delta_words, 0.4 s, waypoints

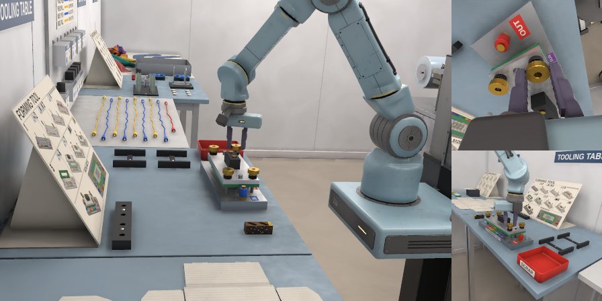R 42 388 1429, 0 100 1, 99 0 -13, 26. Base. Camera 480, 2 27 96, 100 -7 0

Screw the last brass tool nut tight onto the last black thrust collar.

R right 4 away 8 cw 40 close 26 B500500500
